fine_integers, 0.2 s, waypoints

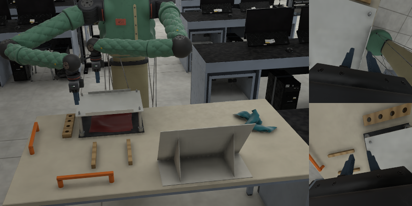R 685 -304 247, 0 0 -100, -100 -1 0, 36. L 418 -206 247, 0 0 -100, -100 -1 0, 36. Base. Camera 2284 -62 1029, -88 9 -46, 11 99 -2
68459,-30398,24727,-22313,22112,-19,3582,41813,-20611,24660,22304,-22070,-27,3582,0,0,0

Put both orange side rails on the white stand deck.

68470,-30638,24651,-22305,22107,-8,3582,41824,-20857,24615,22309,-22079,-40,3582,923,-4033,14
